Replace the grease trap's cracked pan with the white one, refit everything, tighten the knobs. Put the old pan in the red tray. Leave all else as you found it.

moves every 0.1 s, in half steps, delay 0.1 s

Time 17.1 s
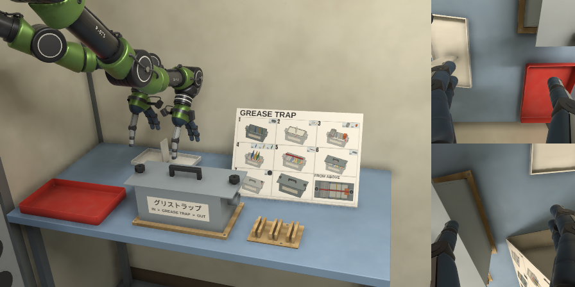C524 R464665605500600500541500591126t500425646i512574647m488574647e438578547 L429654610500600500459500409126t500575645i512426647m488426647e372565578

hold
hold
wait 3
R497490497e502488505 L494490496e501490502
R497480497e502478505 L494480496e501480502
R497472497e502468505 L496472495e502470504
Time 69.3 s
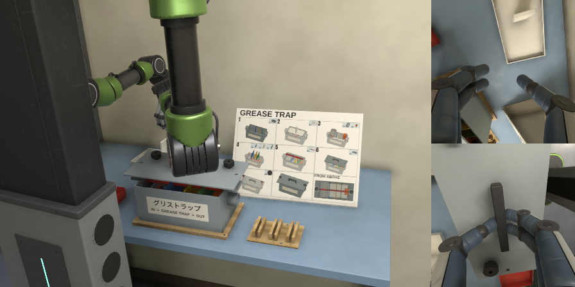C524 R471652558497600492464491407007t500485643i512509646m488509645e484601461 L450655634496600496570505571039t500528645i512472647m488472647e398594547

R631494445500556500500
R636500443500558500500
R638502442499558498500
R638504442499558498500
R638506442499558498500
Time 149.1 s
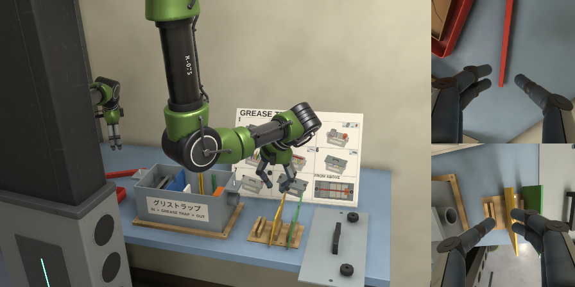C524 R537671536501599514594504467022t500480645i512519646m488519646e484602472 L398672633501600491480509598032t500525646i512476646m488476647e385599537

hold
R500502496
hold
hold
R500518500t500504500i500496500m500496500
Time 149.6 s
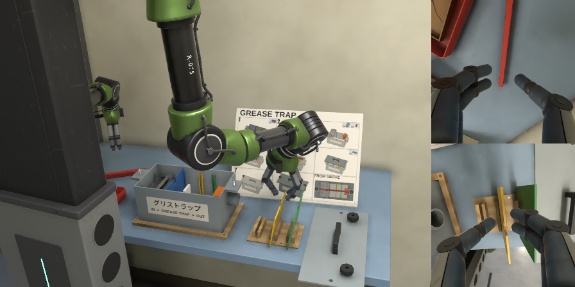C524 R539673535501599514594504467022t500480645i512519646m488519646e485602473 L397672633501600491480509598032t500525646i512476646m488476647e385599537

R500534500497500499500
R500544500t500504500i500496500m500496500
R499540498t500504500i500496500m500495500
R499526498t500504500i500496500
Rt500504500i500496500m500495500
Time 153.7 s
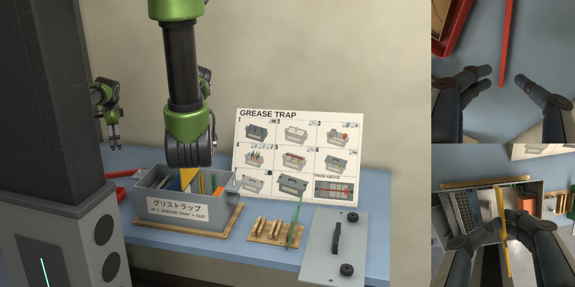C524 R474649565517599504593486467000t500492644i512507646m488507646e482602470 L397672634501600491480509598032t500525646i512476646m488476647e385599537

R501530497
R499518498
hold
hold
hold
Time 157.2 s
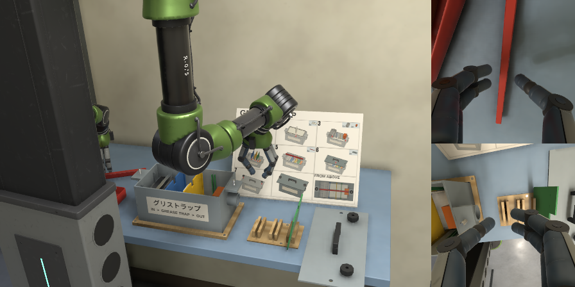C524 R526659542505599512594499466022t500480646i512519646m488519647e478602467 L386693630502600492481508598032t500525646i512476646m488476647e382599539

R639548437502500505500
R609562450
R576568465502500504500
R541552480
R519528489
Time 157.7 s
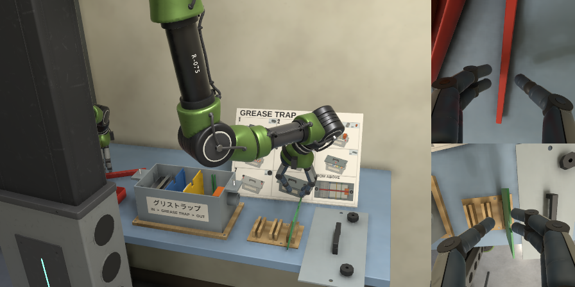C524 R550671532501599514594504467022t500480646i512519646m488519647e492601476 L386693629502600492481508598032t500525646i512476646m488476647e382599539

hold
hold
hold
hold
hold
R497518497t500506500i500496500m500495500
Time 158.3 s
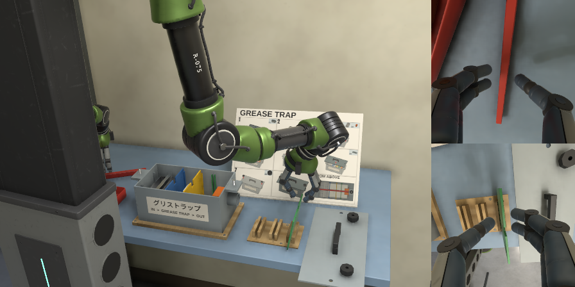C524 R551673531501599514594503467022t500480646i512519646m488519647e493601477 L386693629502600492481508598032t500525646i512476646m488476647e382599539

R497536497
R497544497499500498500t500506500i500496500m500495500
R499540498t500506500i500496500m500495500
R499526498t500506500i500496500m500495500
R499514498t500506500i500496500m500495500
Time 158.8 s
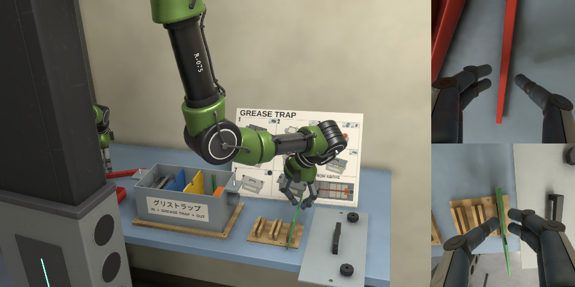C524 R551679531502599513594503467009t500487646i512514646m488513647e494601477 L386693629502600492481508598032t500525646i512476646m488476647e382599539

Rt500506500i500496500m500495500
Rt500500499i500496500m500495500
Ri500496500m500497500
Ri500496500m500500499
Ri500495500
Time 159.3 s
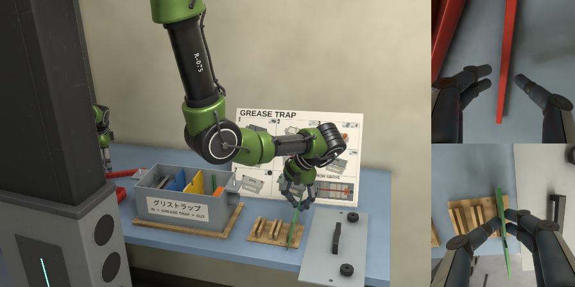C524 R551681531502599513594502467002t500489646i512509646m488508647e494601477 L386693629502600492481508598032t500525646i512476646m488476647e382599539

R499496498i500500499m500498499
R499476498t500514494i500491496m500488496
R496450500t500525485i500482490m500479490
R486412504t500532479i500475486m500473485
R468384512499500498500
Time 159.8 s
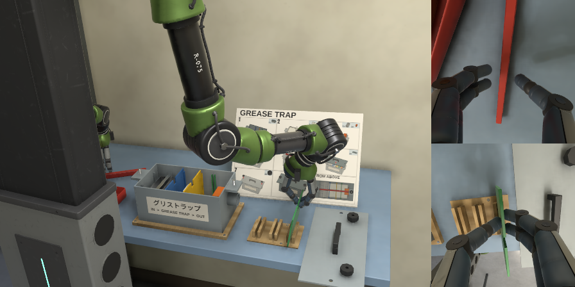C524 R551676531502599513594502467000t500492644i512507646m488507646e493601477 L386693629502600492481508598032t500525646i512476646m488476647e382599539

R435378526498500496500t500529481
R403386542497498493500
R377400554497498493500
R363410560497496493500
R357420562497496493500
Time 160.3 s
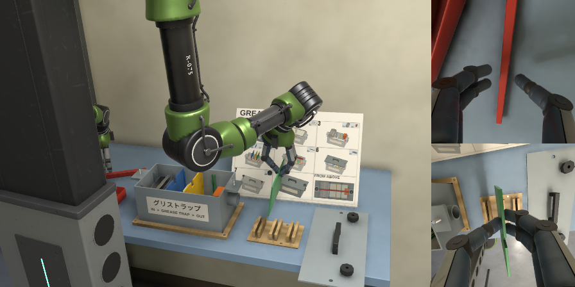C524 R532652540507599511594497467000t500492644i512507646m488506646e481602470 L386693629502600492481508598032t500525646i512476646m488476647e382599539

R352430565497498493500
R350444566497498493500
R347456565496500491500
R347474565496500491500
R353492562498502490500
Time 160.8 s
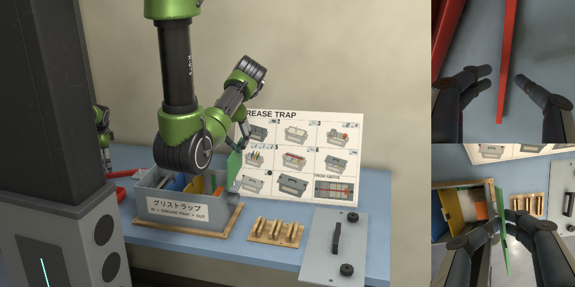C524 R502640553515599507594488469000t500492644i512507646m488506646e480601465 L386693629502600492481508598032t500525646i512476646m488476647e382599539

R378522551499502494500m500473484
R410546535500502496500
R447544519
hold
R492510501
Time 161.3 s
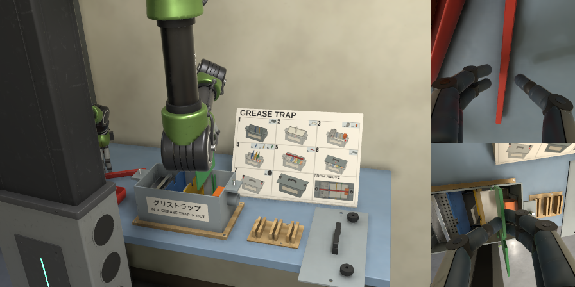C524 R485646561519598506593484468000t500492644i512507646m488506646e481602467 L386693630502600492481508598032t500525646i512476646m488476647e382599539

hold
hold
hold
R500502500495500502500
R502508499487500506500
R502518499t500528482i500476486m500473483
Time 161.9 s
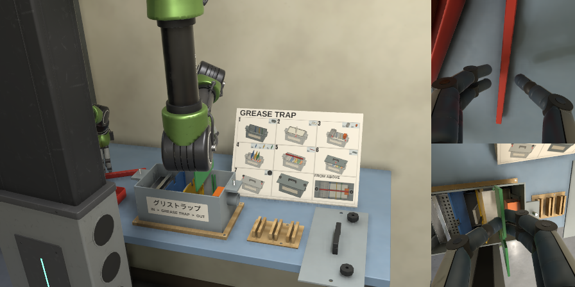C524 R484647561518598505593485468000t500492644i512507646m488506646e481602468 L386693629502600492481508598032t500525646i512476646m488476647e382599539

R501528497
R501534497496498500500
R501534497
R499524498500500500500
hold
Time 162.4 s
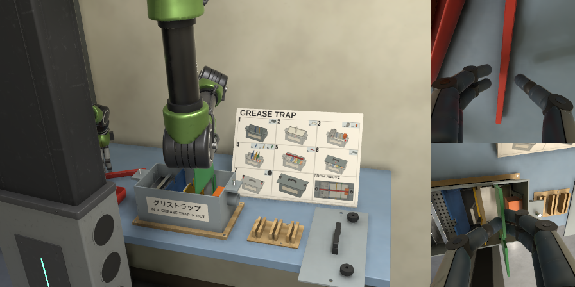C524 R485653561516599500594485469000t500492644i512507646m488506646e482602470 L386693629502600492481508598032t500525646i512476646m488476647e382599539

R499504498
hold
hold
hold
R501530497
R501562497
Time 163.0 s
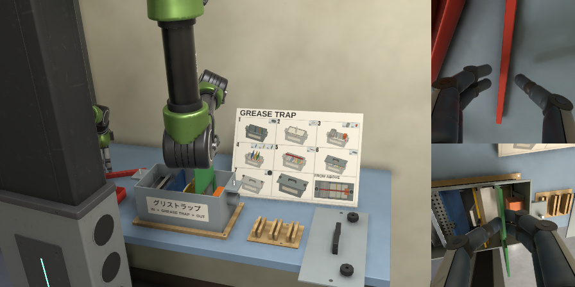C524 R484654561516599501594485469000t500492644i512507645m488506646e482602470 L386693629502600492481508598032t500525646i512476646m488476647e382599539

R500592496
R501600497
R501586497
R501564497
R501536497
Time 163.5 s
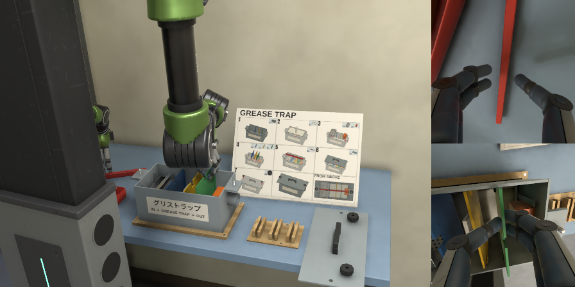C524 R485672561516599500594485469000t500492644i512507646m488506646e482602471 L386693630502600492481508598032t500525646i512476646m488476647e382599539

R498518496
Rt500528483m500472482
hold
R500502496
hold
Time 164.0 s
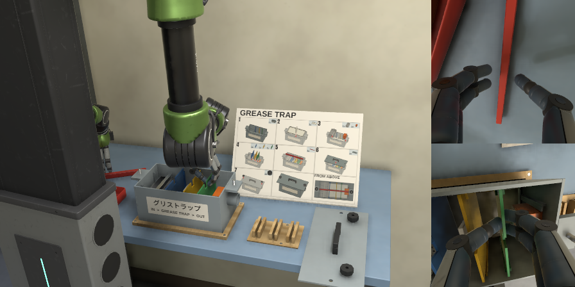C524 R485675561516599501594485469000t500492644i512507645m488506646e482602471 L386693629502600492481508598032t500525646i512476646m488476647e382598539

Rt500515493i500487494m500485493 L502508499t500494500i500504500m500505500
Rt500501500i500499500m500499500 L506526499498500501500
R500500496t500499500i500501500m500501500 L508540499t500494500i500504500m500505500
Rt500498500i500502500m500502500 L506544499t500494500i500504500m500505500
Rt500497499i500503499m500503499 L504536498t500494500i500504500m500505500
Rt500492500i500508500m500509500 Lt500494500i500504500m500505500
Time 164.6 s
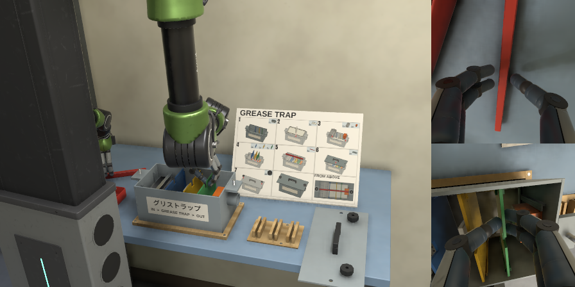C524 R485675561516599501594485469002t500490644i512509646m488508647e482602471 L387699630501600491481509598021t500518646i512480646m488481647e383597543

R501478497500498500500t500490501i500509501m500510500 Lt500494500i500504500m500505500
R503442497499494498500t500494501i500507501m500507500 Lt500494500i500504500m500502500
R531420491498478495500t500498501m500503500 Lt500500499i500504500m500500499
R577426482497458488500 Lt500493497i500504499m500506498
R623450477496436482500 Lt500480490i500514494m500517493
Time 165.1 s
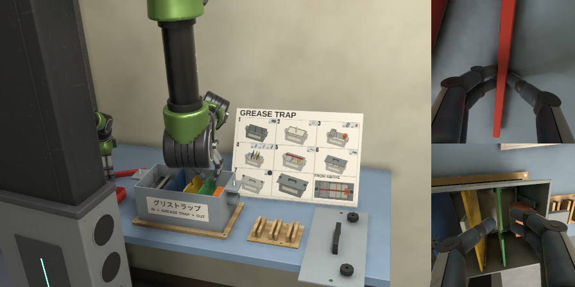C524 R487667560518598501595483475019t500481645i512518646m488518646e482602470 L387701630501600491481509598012t500513646i512485647m488484647e383597545

R652478477497422479500 Lt500469482i500523489m500525489
R662498486499406478500 Lt500467478i500526486m500528486
R663514494502392480500 Lt500468479i500526487
R652520499503380481500 L503488497t500469480
R633526499503374486500 L506466493
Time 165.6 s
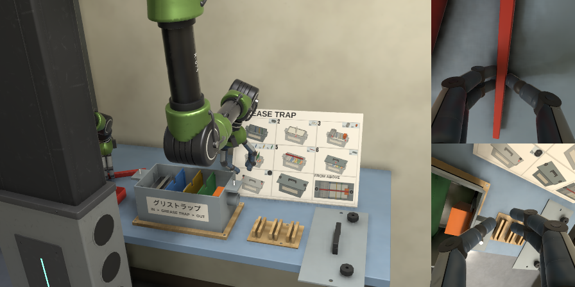C524 R515663558526595514592471526019t500481645i512518647m488518646e483602475 L387702629501600491481509598007t500510644i512485646m488486646e383597545

R609526490499370492500 L522442480500504500500
R589526474494368496500 L547418458500508500500
R576526449488368498500 L573408433500514500500
R569526424484368498500 L592406416500516500500
R573526403479368496500 L603410407500520500500
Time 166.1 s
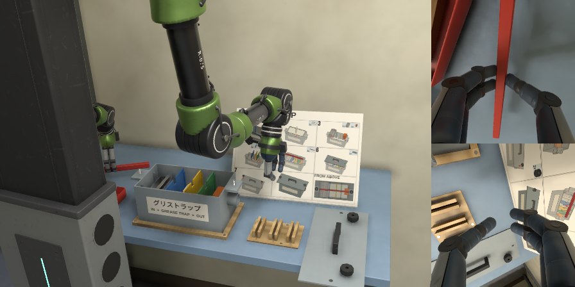C524 R539669555506595532526468591019t500481645i512518647m488518646e490600482 L395688623501600491486509599007t500510644i512485646m488486646e383601528

R583526385477370493500 L608414403499522498500
R594526376476372489500 L611420399499524498500
R604524374477378486500 L613426398497524499500
R612528377479382483500 L615432398497524499500
R619536383486388482500 L618436396497524499500
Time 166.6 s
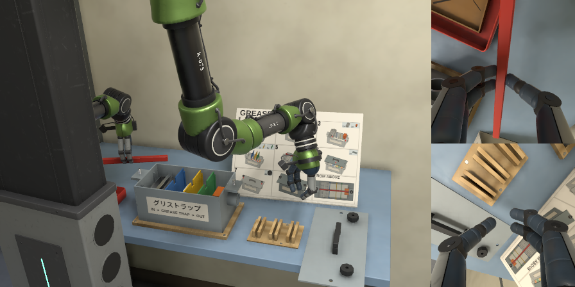C524 R557674532488598515442481579019t500481645i512518647m488518646e491601479 L418672603499600492502508600007t500510644i512485646m488486646e379602513

R609550400491400484500 L619442393499524498500
R587562425494420487500 L621446393499524498500
R557558451498444490500 L620452391497524499500t500470481i500526486
R528538475 L623458392497522499500
R510518489500486496500 L623468392497522499500
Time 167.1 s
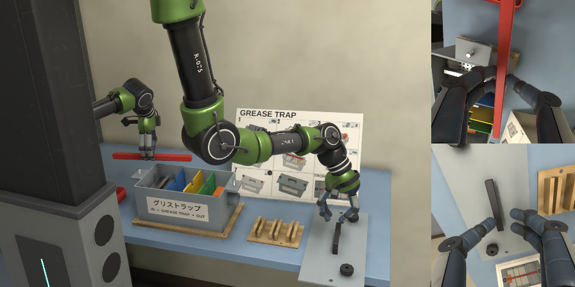C524 R574684515490599504407489536019t500481645i512518647m488518646e493601477 L440661583497600492517508598007t500510644i512485646m488486646e376601511

L624484389498520496500
L606512403499516498500
L578548429497512499500
L544560457
L520546480
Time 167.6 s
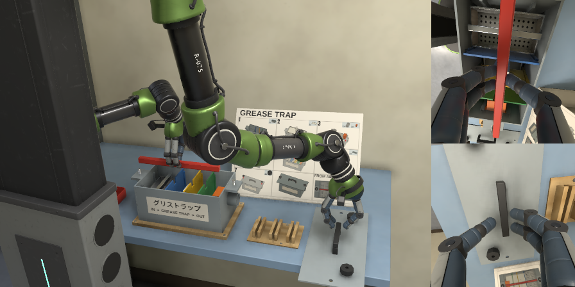C524 R576686514491600503405491530019t500481645i512518647m488518646e493601477 L464662562496600492530509595007t500510644i512486646m488486646e382602516

hold
hold
hold
L499498498501500497500
hold
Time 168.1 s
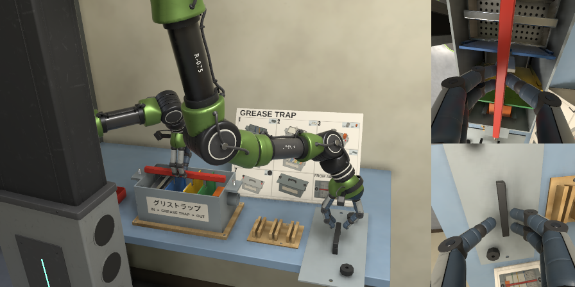C524 R576686514492600503405491530019t500481645i512518647m488518646e493601477 L465666561496600491531510595007t500510644i512486646m488486646e382602516

hold
L497500499
hold
hold
R496496500
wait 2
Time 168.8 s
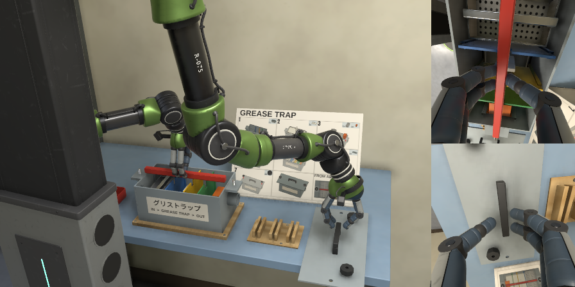C524 R576686514491600503405491530019t500481645i512518647m488518646e493601477 L466666561497600492531509595007t500510644i512486646m488486646e382602516

Lt500471482i500527486
L497498499
hold
Rt500495500i500504500m500505500
Rt500494500i500506500m500506500 L496500500
L494504501499500498500
Rt500497500 L494514501
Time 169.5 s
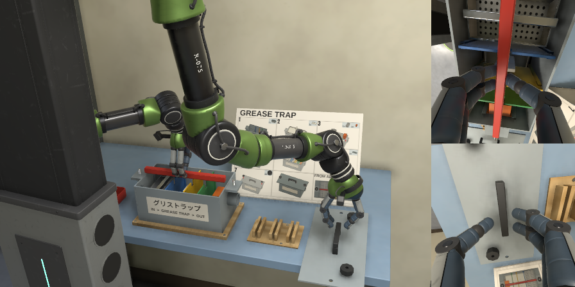C524 R576686514491600503405491530029t500476645i512523647m488522646e493601477 L465666561497600492531509595007t500510644i512486646m488486646e382602516

L494524501
L496520500
L497512499
hold
hold
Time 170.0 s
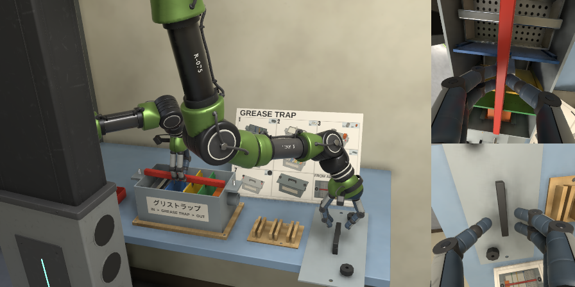C524 R576686514491600503405491530032t500475645i512524647m488523646e493601477 L465670561498600491531509595007t500510644i512486646m488486646e382602515

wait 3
L497498499501500497500
L496500500
L496500500
hold
hold
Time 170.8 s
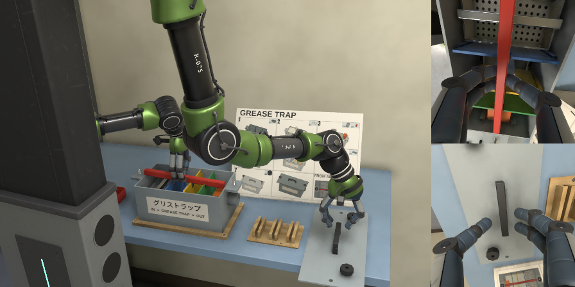C524 R576686514491600503405491530032t500475645i512524647m488523646e493601477 L465670561498600492531508595007t500510644i512486646m488486646e381602515

L497492499
L497484499
L497478499
L497478499
hold
L497490499
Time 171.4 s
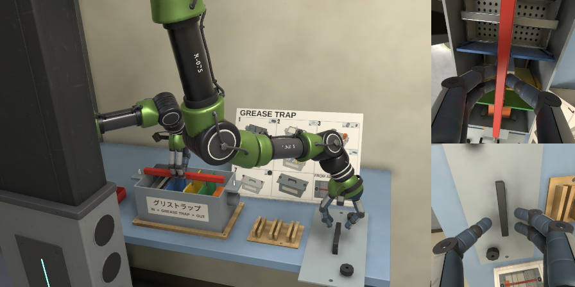C524 R576686514491600503405491530032t500475645i512524647m488523646e493601477 L465666561498600492531508595007t500510644i512486646m488486646e381602515

hold
Lt500471483i500527485m500529485
hold
hold
L504500498
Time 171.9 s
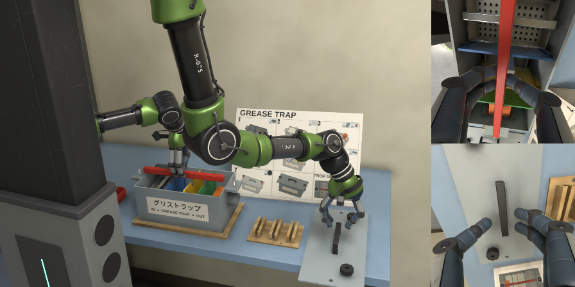C524 R576686514491600503405491530032t500475645i512524647m488523646e493601477 L465666561498600492531508595007t500510645i512486646m488486646e381602515

L505504498501502497500
L505516498
L501526497
L497522499
L497512499
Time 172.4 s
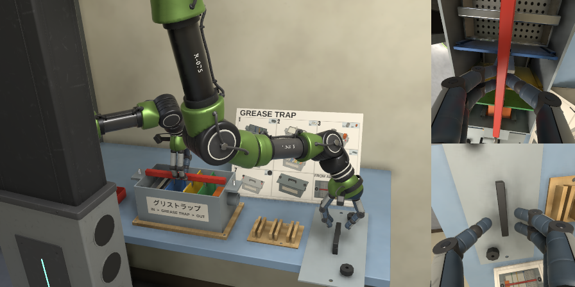C524 R576686514491600503405491530032t500475645i512524647m488523646e493601477 L466669561499600492532508594007t500510645i512486646m488486646e381602515

hold
hold
hold
L497514499
L497528499
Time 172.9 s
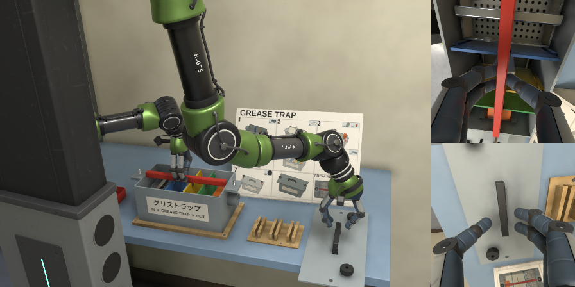C524 R576686514491600503405491530032t500475645i512524647m488523646e493601477 L466670561499600492532508594007t500510645i512486646m488486646e381602515

L497528499
hold
hold
hold
hold
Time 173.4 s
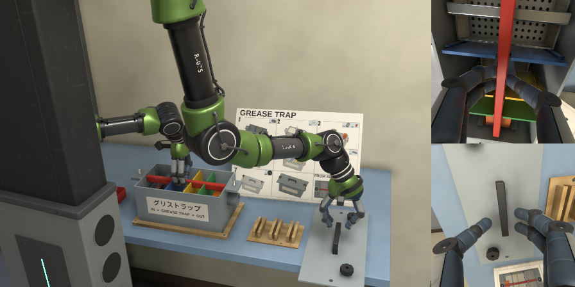C524 R576686514491600503405491530032t500475645i512524647m488523646e493601477 L466674561499600492532508594007t500510645i512486646m488486646e382602516

R495522504t500505500i500495500m500496500 L497498499t500485493i500515494m500515494
R494544507 Lt500499500i500501500m500501500
R494558507499500498500t500505500i500495500m500496500 L497496499t500501500i500499500m500499500
R497552503t500505500i500495500m500496500 Lt500502500i500497500m500497500
R496534500t500505500i500495500m500496500 Lt500503499i500497499m500497499
R497516499t500505500i500495500m500496500 L497492499500496500500t500510500i500492500m500492500
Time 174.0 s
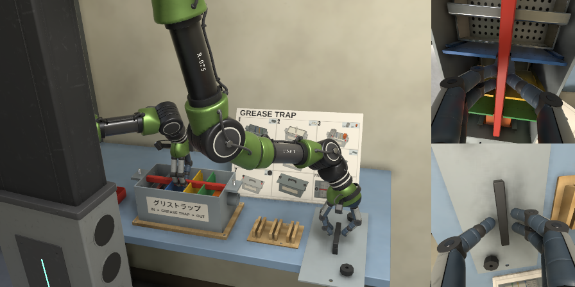C524 R575695515492600502405491530019t500482645i512518647m488518646e496600479 L466674561499600492532508594013t500513645i512483646m488483647e382602515

Rt500505500i500495500m500496500 L497468503500480500500t500518500i500484500m500485500
R497498499500500500500t500505500i500495500m500496500 L497444508498458501500i500488500m500488500
Rt500499500i500495500m500496500 L501442517494424501500i500493500
Ri500500499m500496500 L504456524487394501500m500497500
R497500499t500508497i500494498m500496499 L514474533484374498500
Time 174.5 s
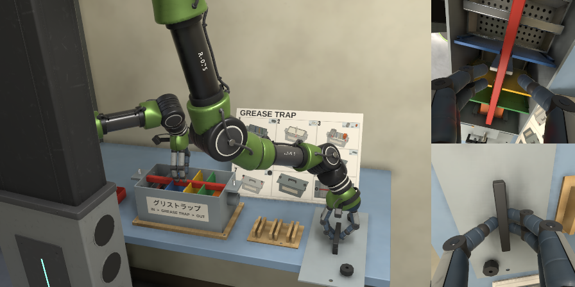C524 R575696515492600503405492530012t500485646i512513647m488514647e497600480 L465667562501600491513509599043t500531645i512470646m488470646e383602516

Rt500522490i500485493m500488494 L522486541483366496500
Rt500532481i500476488m500479489 L531492550487362495500
Rt500534479i500473486m500475487 L536494558488362492500
R497492499t500532480 L535496570492362491500
R497488499 L533496580493362490500
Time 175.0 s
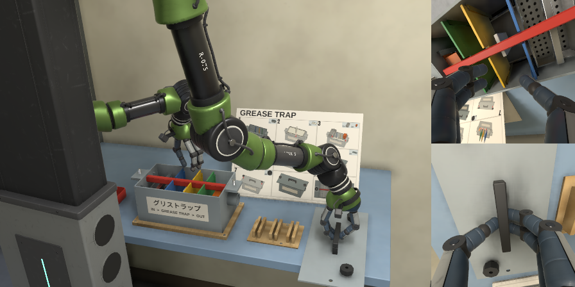C524 R575697515492600502405491530007t500488644i512512646m488512646e497600480 L471664571516598487429520568045t500532645i512470646m488469647e398599525

R497482499m500475487 L524498590496362491500
R498478501 L515498598497362493500
L499498603500362496500
R497484499 L484498603499362498500
L467498595500362500500
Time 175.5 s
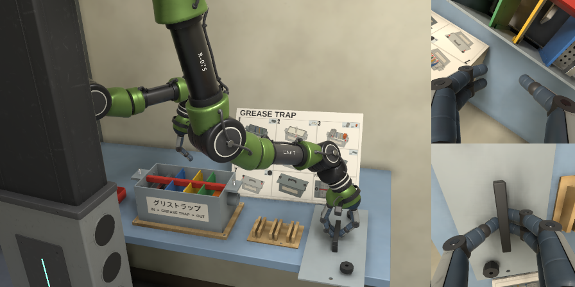C524 R575694515492600503405491530007t500488644i512512646m488512646e495600479 L477664592526596510409527469045t500532645i512470646m488469647e411593540

R499492498 L457498586498362501500
L449500573495360504500
L446498561493360503500
L446498546490362502500
L451498532489362500500
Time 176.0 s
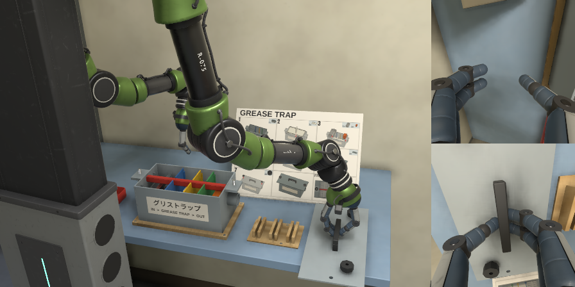C524 R575694515492600503405491530007t500488644i512512646m488512646e495600479 L468664609505597524476525406045t500532645i512470646m488469647e411590549

L459498522488362497500
L468498516487362495500
L481496517488362492500
L493494518489362490500
L502494525493362488500
